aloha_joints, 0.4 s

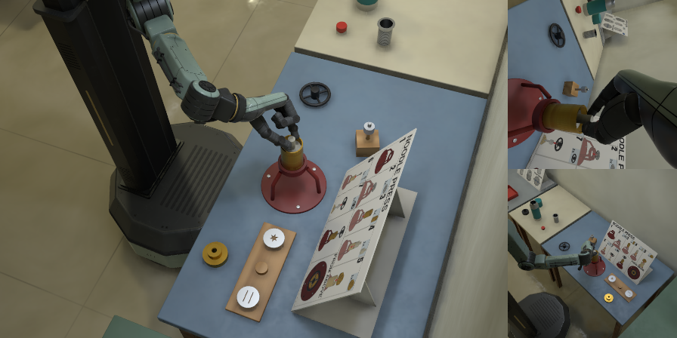R joints 41 3 97 53 -86 -131, 544 -162 215, 66 -11 -74, 19 98 2, 4, tips 20 40 149, 21 72 150, 8 54 76, -13 51 67. Torso joints 827. Base. Camera 903 -930 1388, -29 47 -84, 91 41 -8
[0.708, 0.046, 1.691, 0.924, -1.507, -2.281, 0.03, 0.020, 0.040, 0.149, 0.021, 0.072, 0.150, 0.008, 0.054, 0.076, -0.013, 0.051, 0.067, 0.827, 0.000, 0.000, 0.000]

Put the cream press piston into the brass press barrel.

[0.707, 0.044, 1.680, 0.922, -1.496, -2.291, 0.00, 0.021, 0.052, 0.145, 0.022, 0.061, 0.147, 0.008, 0.053, 0.076, -0.013, 0.051, 0.068, 0.827, 0.000, 0.000, 0.000]
